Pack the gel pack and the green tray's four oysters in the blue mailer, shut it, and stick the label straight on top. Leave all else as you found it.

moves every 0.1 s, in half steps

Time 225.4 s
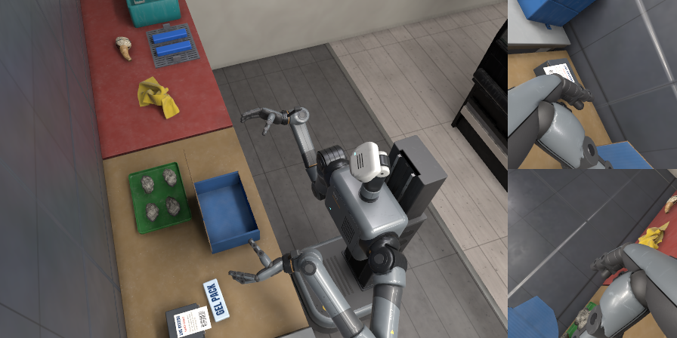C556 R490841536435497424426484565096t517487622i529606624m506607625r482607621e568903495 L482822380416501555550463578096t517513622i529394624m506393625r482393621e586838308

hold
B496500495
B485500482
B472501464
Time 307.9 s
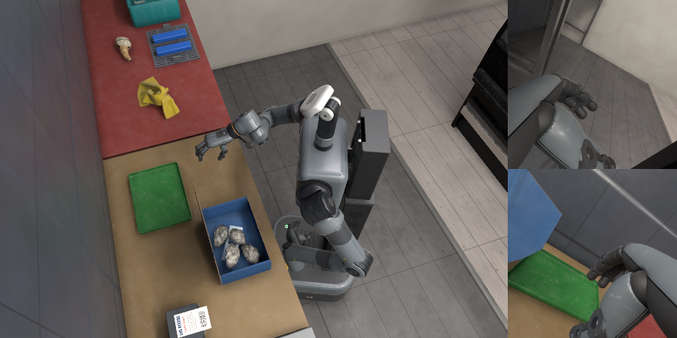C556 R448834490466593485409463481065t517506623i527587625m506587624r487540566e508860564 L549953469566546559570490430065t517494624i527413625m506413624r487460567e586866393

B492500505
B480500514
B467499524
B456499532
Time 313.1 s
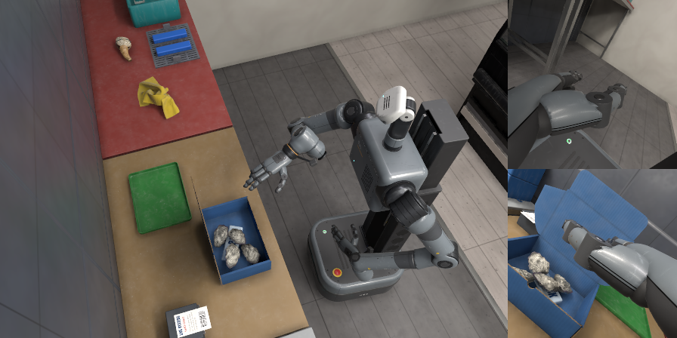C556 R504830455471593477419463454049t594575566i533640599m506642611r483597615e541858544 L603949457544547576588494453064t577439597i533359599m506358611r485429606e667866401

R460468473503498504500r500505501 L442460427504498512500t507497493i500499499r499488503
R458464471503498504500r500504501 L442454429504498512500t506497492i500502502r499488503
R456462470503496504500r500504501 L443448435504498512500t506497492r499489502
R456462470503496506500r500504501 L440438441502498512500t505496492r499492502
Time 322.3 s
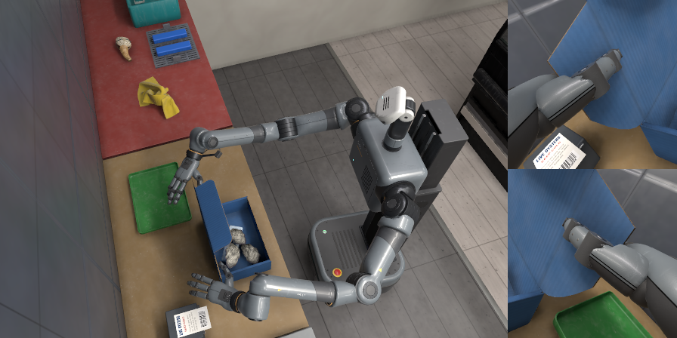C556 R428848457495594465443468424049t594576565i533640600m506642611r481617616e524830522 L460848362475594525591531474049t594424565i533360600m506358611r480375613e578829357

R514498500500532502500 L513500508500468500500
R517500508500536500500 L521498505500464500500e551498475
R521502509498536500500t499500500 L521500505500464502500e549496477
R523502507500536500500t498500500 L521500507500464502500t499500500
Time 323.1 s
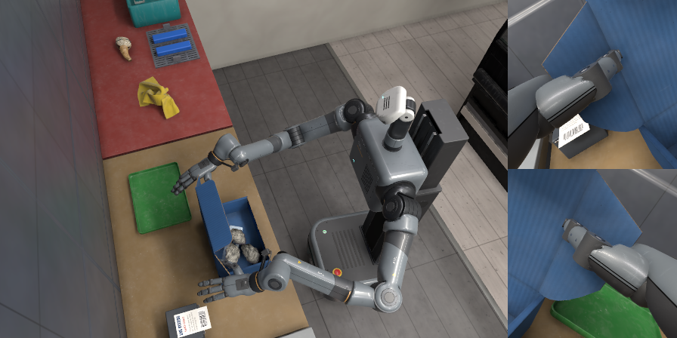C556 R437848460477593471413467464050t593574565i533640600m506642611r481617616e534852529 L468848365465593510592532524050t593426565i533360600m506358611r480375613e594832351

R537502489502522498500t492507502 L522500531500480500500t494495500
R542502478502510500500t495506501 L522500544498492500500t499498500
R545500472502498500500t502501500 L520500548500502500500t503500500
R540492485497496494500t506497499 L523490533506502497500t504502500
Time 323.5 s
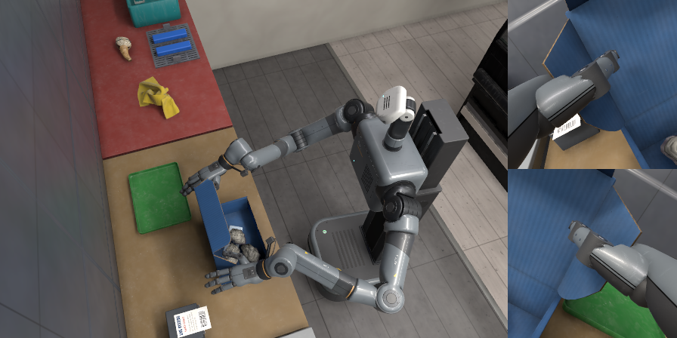C556 R446847456476592470410467470045t589580566i533640600m506642611r481617616e538857528 L473848374464593510590532529048t592423565i533360600m506358611r480375613e597835351

R531482504492500489500t506495499 L528478512514498496500
R523470523486504486500 L535468491520496497500
R521466536482506484500 L540466481524494499500
R523470535478508485500 L539470487528492500500
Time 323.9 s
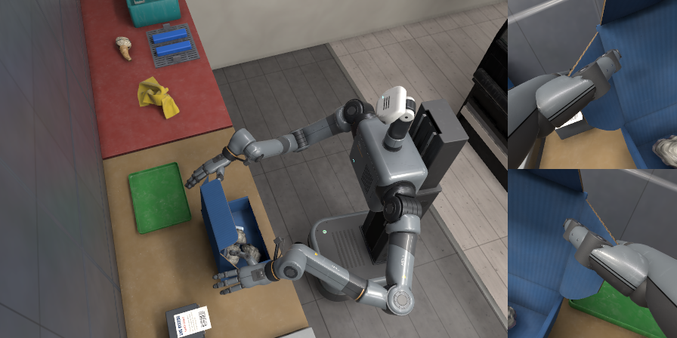C556 R451841461485590459406474477049t594576565i533640600m506642611r481617616e539859529 L481841372464590523589526537049t593424565i533360600m506358611r480375613e603833349

R525480525476508485500 L536482495531492504500
R528492512474508483500 L531492506531492506500e540510499
R533498502472506486500 L526496517531492506500e534514502
R537498489474506489500 L522498531527494505500
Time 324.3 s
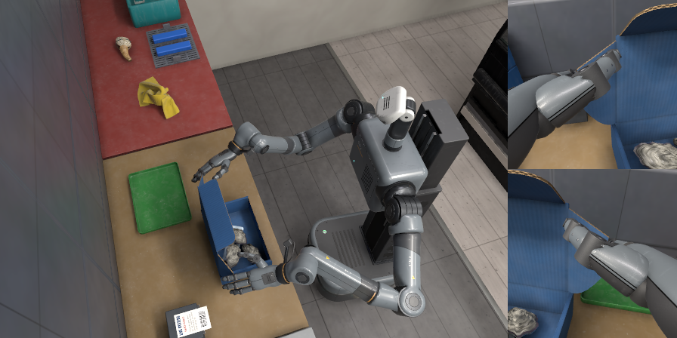C556 R458839463491581442403480487049t594576565i533640600m506642611r481617616e544864529 L487839375458581542586519548049t593424565i533360600m506358611r480375613e612835348

R540500479481504490500 L518500544521496503500
R542500470489498493500 L517500550512502502500
R544500468494492497500i500499501e511508511 L515502552506508501500
R539502471498482498500i500499501e500498532 L512502547502518502500i500502501
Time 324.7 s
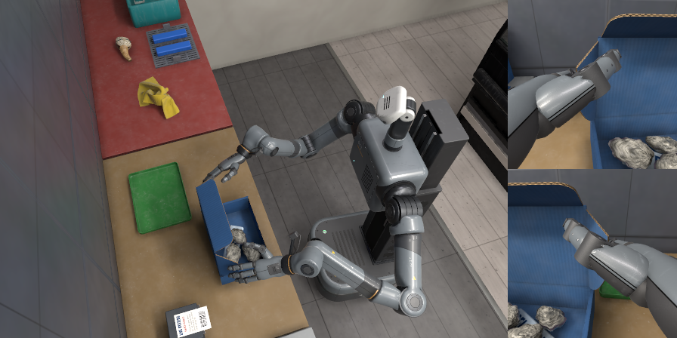C556 R468838456496576435402483487049t594576565i533640599m506642611r481617616e549868528 L491839386458576550586517547049t593424565i533359599m506358611r480375613e615839350

R529504476500474500500i500499500e491492525 L509502537500526500500i500503502
R518502482500468500500 L503502524500532498500i500503503
R509498489500466498500i500498502 L500500514502534500500
R499496504491478493500i500497504 L501496496512520500500i499504505
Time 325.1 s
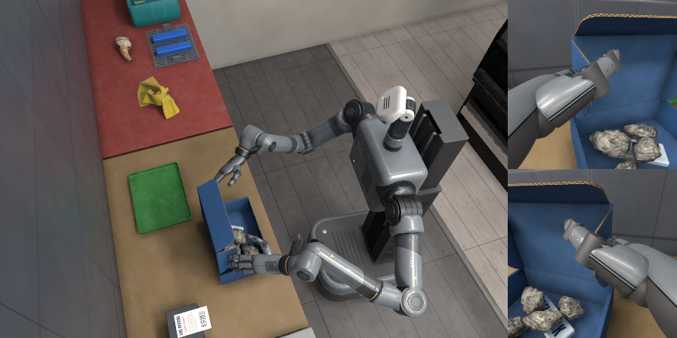C556 R471838453511575434407484466049t594575565i533640599m506642611r481617616e546866532 L492839391469574559595516528049t593424565i533360600m506358611r480375613e614836349

R490492517482494486500i499496505 L503492479524504499500i499504505
R485488522479508481500i499496505 L503488473527494494500i499504504
R482482516483514476500 L497484476527486490500i500501501
R478474505490518471500i500501500 L484474484526482484500i500498498
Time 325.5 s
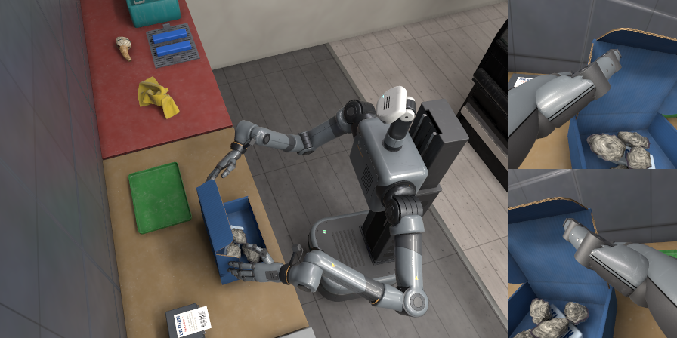C556 R468835457517562424404495474048t594575565i533637604m506642611r481617616e546866531 L492835386468562571593505537047t593424565i533364604m506358611r480375613e616838350

R475464493496518470500i501504495 L475464491521482479500i501494493
R474458485498518470500 L471460496519482477500i501494493
R476460485498518470500i501505495 L471460498519482477500i500498497
R476460485498518470500i501505495 L473458497519482475500i500501501
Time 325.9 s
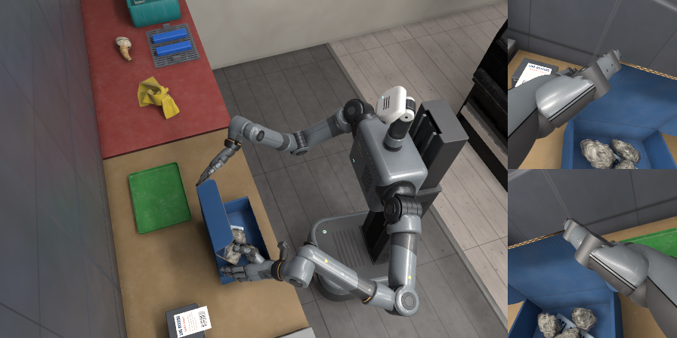C556 R463826454521556420402518487049t594575565i533640600m506642611r481617616e539858525 L485826385469556577586482548050t593424565i533358598m506358611r480375613e606833349

R476460487500518470500 L473458497519484475500
R476458487500518470500i500500499 L471458498519484477500i500501502
R476460485498518470500 L471462496519482477500i500501501
R478460485498516470500 L473462497519482477500
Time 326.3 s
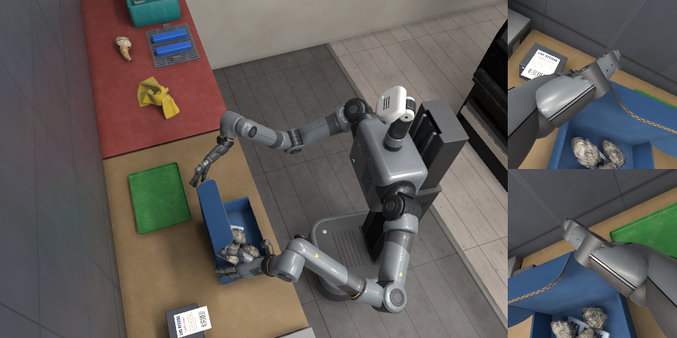C556 R457817450522550416409541500049t594575565i533639601m506642611r481617616e531847519 L479817385468550581573459554049t593424565i533360600m506358611r480375613e595826349

R480464486498514472500i500503497 L476464499517484480500
R485470490499512478500 L482470498514488484500
R489480493500510486500e488470498 L486480498509492489500
R494488497499506494500i500501499e493484505 L494490499505496493500
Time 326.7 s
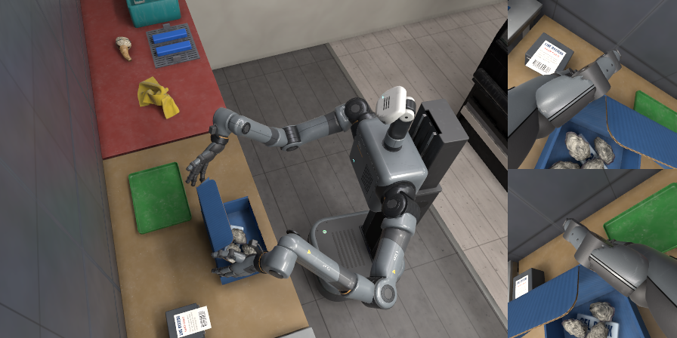C556 R454811448523546414416554507050t594575565i533642598m506642611r481617616e527837516 L475811384467546582563446555049t593424565i533360600m506358611r480375613e587822351

R498496500
R500500502500500500500
L500500500
R501500496 L498500502
R508502481 L493500521
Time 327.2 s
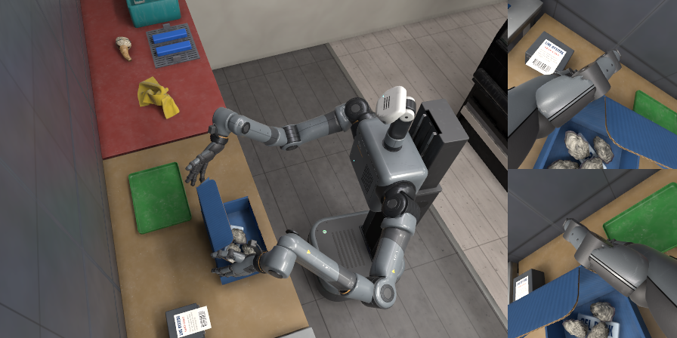C556 R454811448522546414416554507050t594575565i533642598m506642611r481617616e527837516 L475811384467546583563445555049t593424565i533360600m506358611r480375613e586822352

R515502462e502502498 L487500540
R518500451e498496500 L482500549
R520502451e501500494 L484500550498500502500r500501501
R530510468498500502500r500498501 L504508546499500504500r500504503
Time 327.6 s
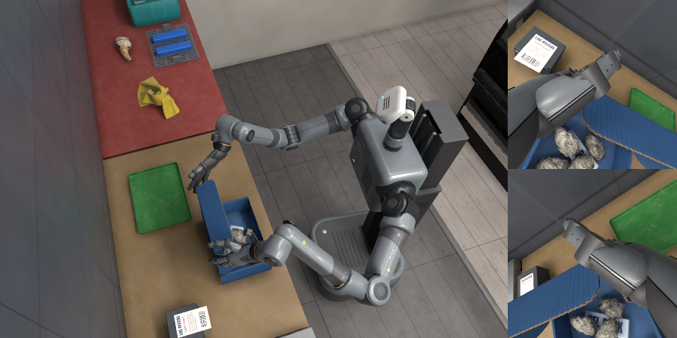C556 R457811439522546414416554508050t594575565i533642598m506642611r481620615e527836515 L472811394467547582563446556049t593424565i533360600m506357611r480372611e582822354

R543520488495500507500 L525518537501500508500r501508505
R551530501491498509500m500496503 L538526529502502512500m500505504r501511507e550522483
R549534506489496511500m500493505 L542532525502504516500m500510508r501513507e562524482
R545538508488496516500m500490507 L543538521501504520500m500512509r501512506
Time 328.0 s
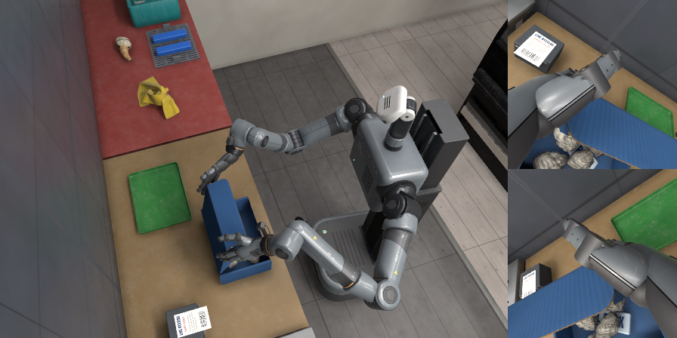C556 R467816440517545412412546507051t594575565i533642598m506644609r481620615e532848518 L479815399462546580566453558050t593424565i533360600m506356610r480377615e592825350

R546542510488494516500m500489508 L543540521501504520500m500512509r501509504
R544540510490492515500m500490508 L543540523500508518500r501505502
R540540511492488515500m500492507 L541542521498512516500m500506505r500499499
R536540509500484516500m500495505 L535540518492516513500m500501502r499494496
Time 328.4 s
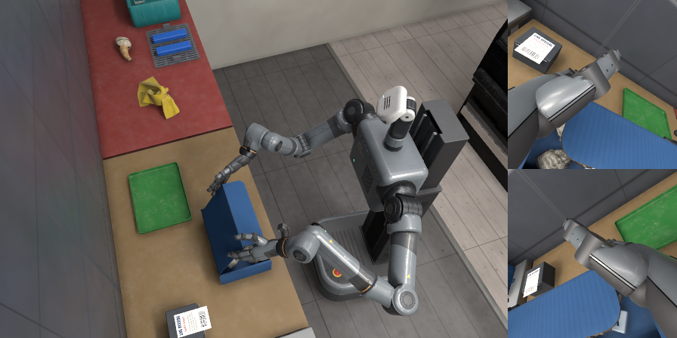C556 R476823443513543411406533502049t594575565i533642598m506639613r481618616e542862524 L489823401457543579574466558047t593424565i533360600m506362614r481380616e607831348

R529538508508480515500m500498503 L528538512487520508500m500498499r499490494
R521538509514476514500m500501500 L523538507480522505500m500496496r499488493
R518536512518474514500m500502498 L523536503476526501500m500495495r499492495
R512530513520472512500m500505495 L518528498478528499500m500496495r500498499
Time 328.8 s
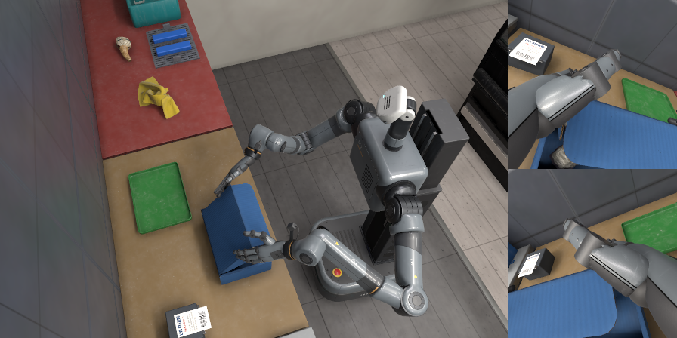C556 R481830447519554418403521491050t594575565i533642598m506642612r481618616e545865531 L496831403467554577583479551049t593424565i533360600m506356610r479367608e613831347

R504522514521472509500m500505494 L511520492477528497500r501506505
R500514514521472507500m500505494 L507514489477528493500m500501501r501507505
R498510514521472507500m500502496 L507510489477528493500m500503504r501505504
R500510514521472507500m500497502 L509510491477528493500m500504504
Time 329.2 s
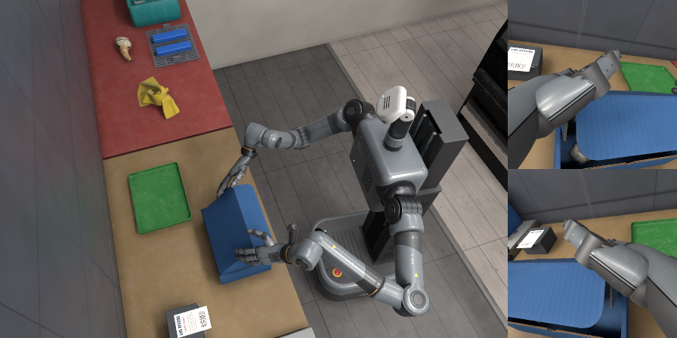C556 R482835450530569433405516474053t594575565i533642598m506648605r481618616e541860535 L498834400484568571592484537050t593424565i533360600m506355608r480371611e612826346

R500510512523474509500m500495505 L511512491477528493500m500507506r500503502
R500510512523474509500m500495506 L509512491477528493500m500509508r500503502
R500508514521474509500m500495506 L507510489477528493500m500511508
R496508515519472510500m500495506 L505510489477528495500m500510508
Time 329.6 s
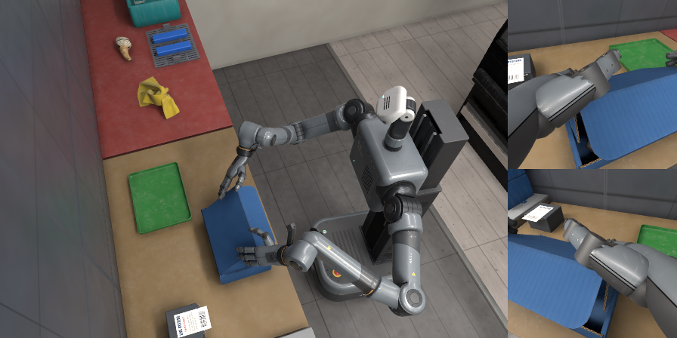C556 R483837454536581453410516459050t594575565i533642598m506643611r481617616e536854537 L501837397501581559597485520048t593424565i533360600m506360613r480374613e607823346

R494506513519472510500m500493506 L505508489479528497500m500507505
R494506513518472512500m500495504 L504508487479528497500m500503501
R492506513518472512500m500500499 L502508486477528497500m500497496
R492506513518474512500m500505494 L500506486477528497500m500493493
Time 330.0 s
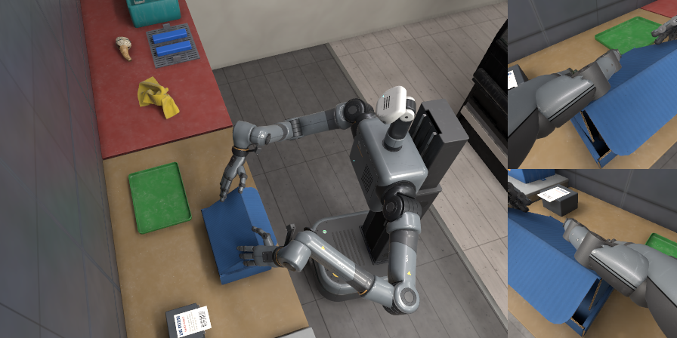C556 R481839457536589473420515442048t594575565i533642598m506639615r481617616e532847537 L502839394513589543599485501046t593424565i533360600m506362614r480374613e602821347

R493506511516476512500 L500506486482526498500m500489490
R495504509513480508500m500505494 L501504490486520500500m500490491
R497502506509486505500 L501502492488514500500m500497498
R499502504504492503500m500500501 L493494491492514497500m500503504
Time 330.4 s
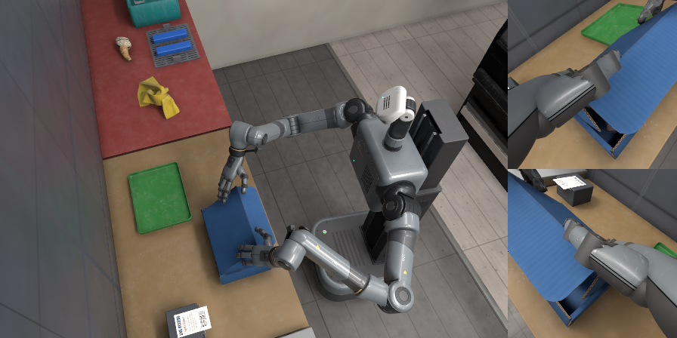C556 R480840460533594488428516432052t594575565i533642598m506646606r481617616e530843537 L502840391519594529598484487052t593424565i533360600m506351604r480374613e599821347

R500502502502498500500m500495506 L486488486494518497500m500506506
Rm500495506 L477482481492524497500m500505505
Rm500494506 L473482477491528495500
Rm500492507 L467490480489524493500
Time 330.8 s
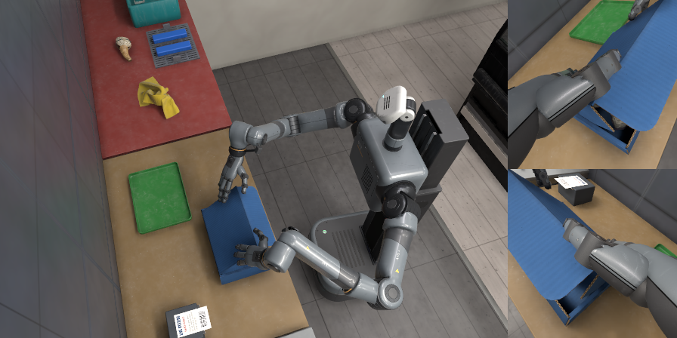C556 R479840460532594489429516432052t594575565i533642598m506645609r481617616e530843538 L498837386527594519594479472049t593424565i533360600m506357611r480374613e589820350

Rm500490509 L464500485487518496500
Rm500489509 L460512487487510496500
R502502500m500490507 L458522487488502498500
Rm500497502 L456526490486500498500
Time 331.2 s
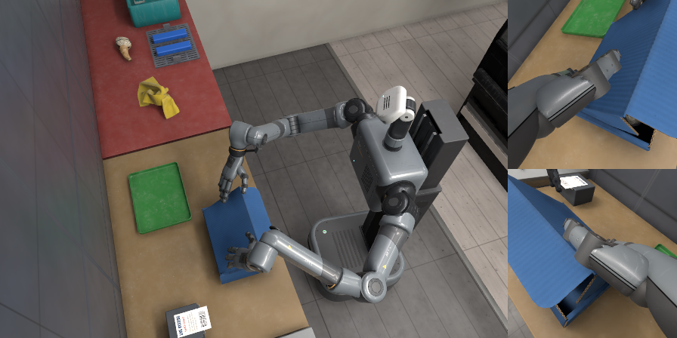C556 R479840460532594488429516431048t594575565i533642598m506638615r481617616e530843537 L489839383532595508590473466049t593424565i533360600m506358611r480374613e578819355

Rm500504496 L456526490486500498500
Rm500505495 L454528490486500498500
Rm500505494 L454528490488500498500
Rm500505494 L456526490487500496500
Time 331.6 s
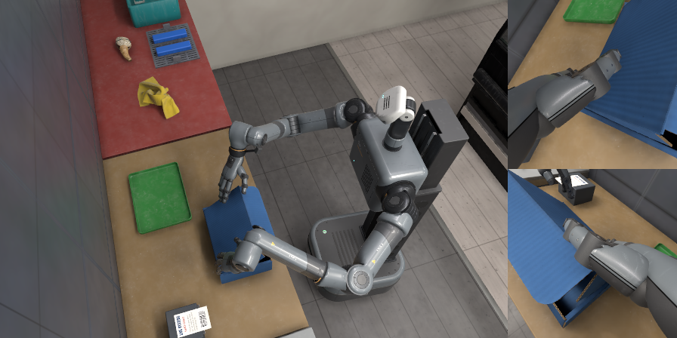C556 R480840460533594489429516432050t594575565i533642598m506643610r481617616e530843538 L479845380534594499589467469049t593424565i533360600m506358611r480374613e569819362

L460528491486500498500
Rm500500501 L469536494490500499500
Rm500495506 L481542496494500499500
Rm500495506 L500540500
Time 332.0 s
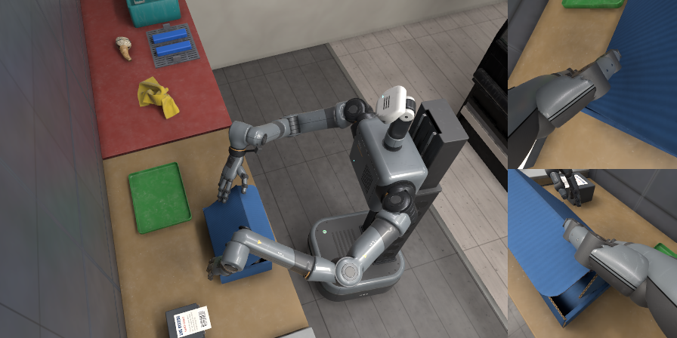C556 R479840460533594489429516432052t594575565i533642598m506647607r481617616e530843537 L473853378536593491588463471049t593424565i533360600m506358611r480374613e563819367

Rm500495506 L513534504
Rm500493507 L512520502
Rm500491507 L506508501t501501501
Rm500495503 Lt501502502
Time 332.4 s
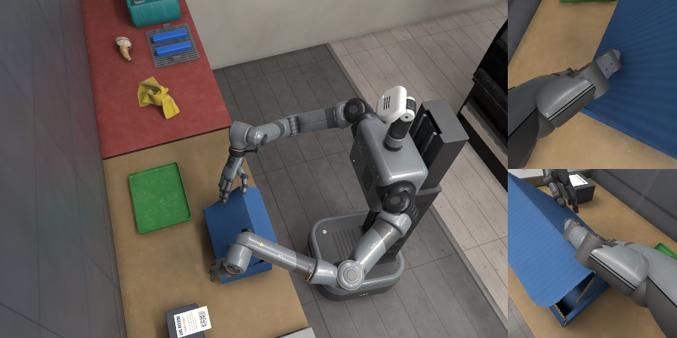C556 R480840460533594489429517432049t594575565i533642598m506641613r481617616e530843537 L474858379536593492589463472049t594424564i533360600m506358611r480374613e565822366

Rm500500499 Lt501502503
Rm500504496 Lt500502503
R506488499500498502500m500505494 Lt500501503
R515468494503496504500m500502498 Lt499501503
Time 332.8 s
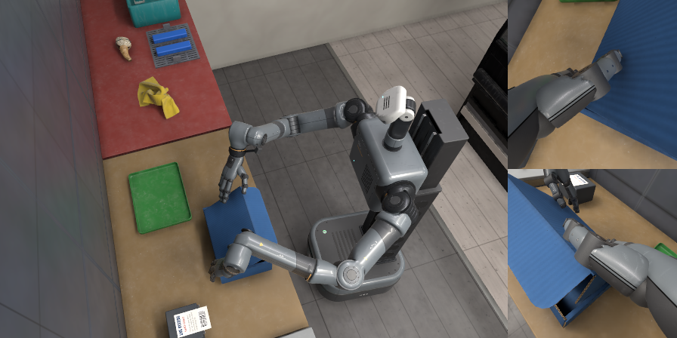C556 R480840460533594489429516431050t594575565i533642598m506643610r481617616e530843537 L474857379536593492589463472050t594425566i533360600m506358611r480374613e565822366

R530446486505494507500e484466502 Lt498500502
R547432476507492509500m500499502e478440517 Lt497499501
R562440466507492509500e480440515 Lt496498499
R574462450507490509500e485458492
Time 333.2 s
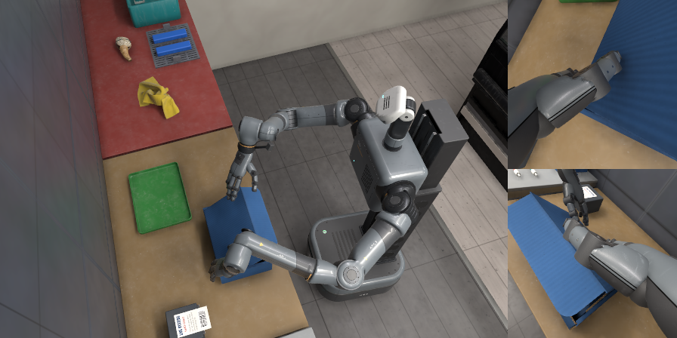C556 R489827455527596495432515428050t594575565i533642598m506643611r481617616e526832539 L474857379536593492589463472049t592424566i533360600m506358611r480374613e565822366

R579478439507490509500e486460486 Lt497498498
R580484437507490509500e487464476 Lt500499498
R582486437507490509500e487468465 Lt502500499
R584486436505490509500e487456465 Lt505502501
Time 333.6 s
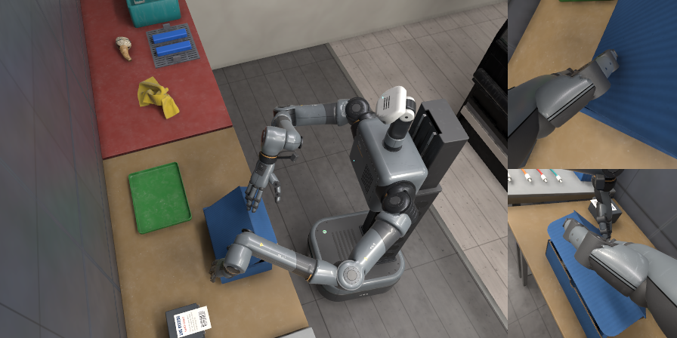C556 R507823442519598503437515424050t594575565i533642598m506642611r481617616e523824533 L475858379536593492588463472047t591422564i533360600m506358611r480374613e565822365

R576500446505492509500e492466467 Lt507505503
R563522457503494506500e497490474 Lt508508504
R548538469502498502500e502510482 Lt507509504e503494496
R532548482500500502500 Lt503506503
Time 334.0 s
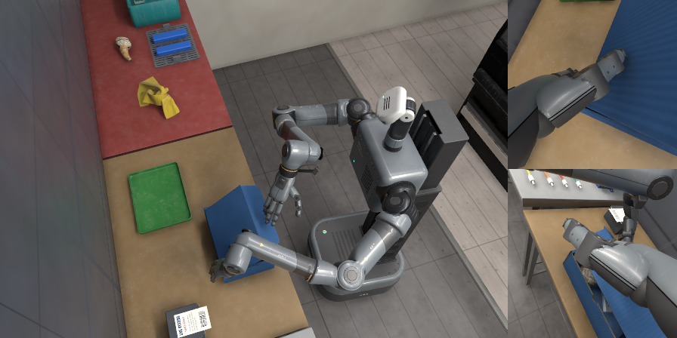C556 R521827432514599507439514422050t594575565i533642598m506642611r481617616e522821527 L475858379536593492589463472053t598428567i533360600m506358611r480374613e565822365

R517554488 Lt498500501
R499552494 Lt499499497
R490542497 Lt499497494
R487532496 Lt497495496
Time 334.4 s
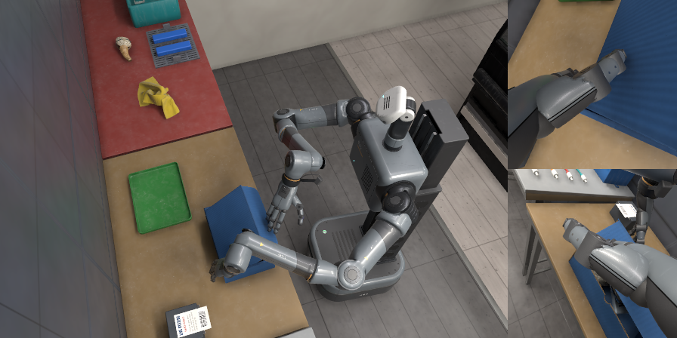C556 R522838430513599506439513422050t594575565i533642598m506643611r481617616e523826529 L475858379536593491588463472053t597428565i533360600m506358611r480374613e565821365

R483524496m500499501 Lt496496500
R479524495498500500500m500498501 Lt497498502
R473526493496500503500m500498501
R471526494494500503500
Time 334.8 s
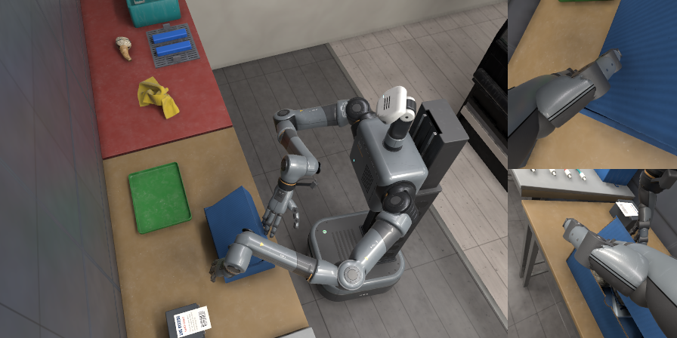C556 R518843429512599504440511421049t594575565i533642598m506640612r481617616e523829530 L475858379536593491588463472049t594425565i533360600m506358611r480374613e565821365

R471522494494502503500m500501499
R473518493495502505500m500503498
R479512497m500505496
R488506500498502500500m500506496 Lt501501501
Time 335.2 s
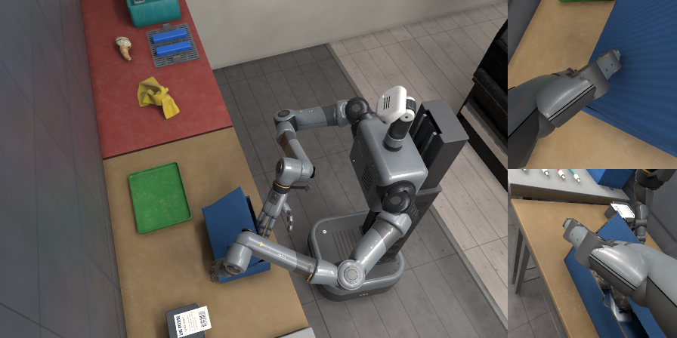C556 R513846427509600500440506421049t594575565i533642598m506641612r481617616e524831532 L475858379536593491589463472048t593424565i533360600m506358611r480374613e565821365

Lt501502502
Rm500505496 Lt502503502i500500501
hold
R498502498m500503497 L500504500498502502500t502503502
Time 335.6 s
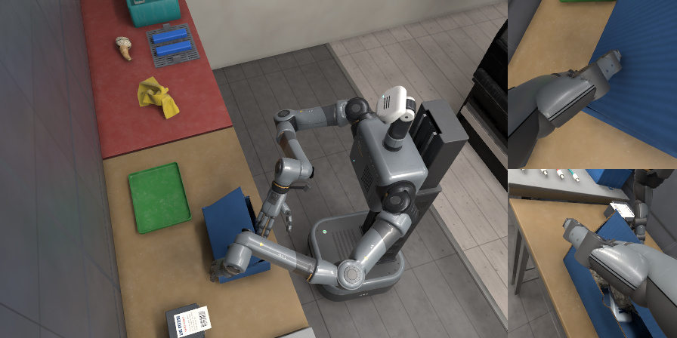C556 R513847427509600500439506421050t594575565i533642598m506643611r481617616e524832532 L474857379536593492589463472049t593424566i533360600m506358611r480374613e565821365

R496520499498502502500m500502497 L500510500495506511500i500501500
R496538501496502503500 L502514502492508519500t501502501i500499499
R500540502m500502498 L504516501491506521500t500501500i500498497
R504534503 L504518501491504521500t499501499i501495495
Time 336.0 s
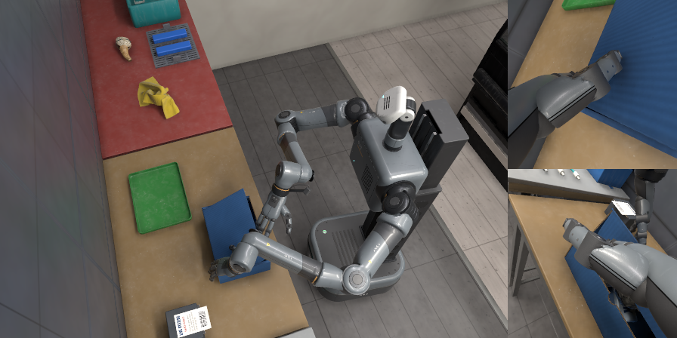C556 R513853427508600498439503421050t594575565i533642598m506642610r481617616e526836534 L474859379524596488592473471049t593425566i533360601m506358611r480374613e570824361

R506524503m500502499 L504518501491502521500t498500498i501496494
R508518503m500501500 L504518501491502521500t498499498i500498497
R511510505m500501500 L504518499492502519500t498498500i500502502
R511506507 L502518500492502517500t499498503i500503504
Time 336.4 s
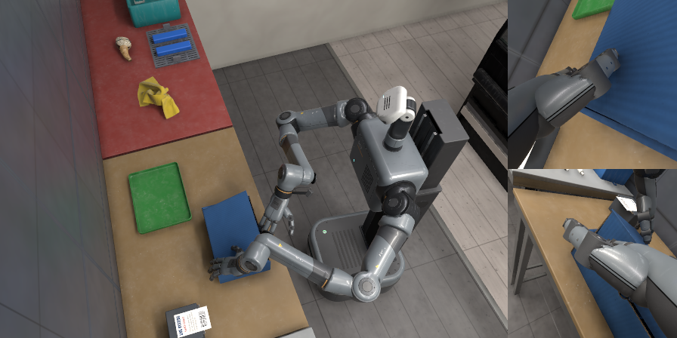C556 R515857428508600498439503421049t594575565i533642598m506641612r481617616e527838535 L474862379509598484595487471050t592424562i533358597m506358611r480374613e578827357

R513504504m500503498 L502518500490500517500t500499507
R513502506500502500500m500505496 L502520500490500517500t501501509
R513494521m500507494 L502518500491502511500t502504509
R513486537m500508492 L500514500493500507500t503505507
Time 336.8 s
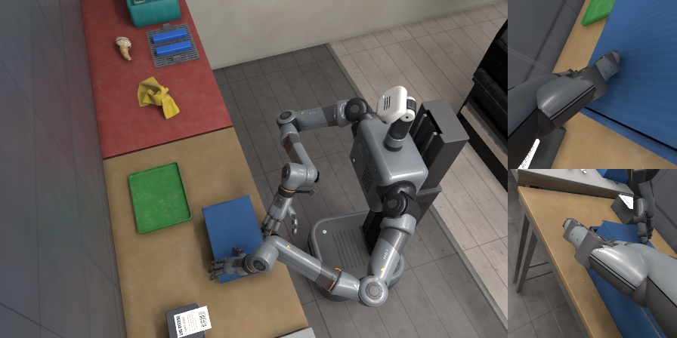C556 R519858431508600498439504421050t594575565i533642598m506643611r481618616e528839538 L474864379496598480596498471048t593423569i533360600m506358611r480374613e583829355

R515480552 L500510500494500503500t503507502
R520478560m500500499 Lt507509495
R519482552m500496504 Lt509507489
R513486539m500495505 Lt509505485
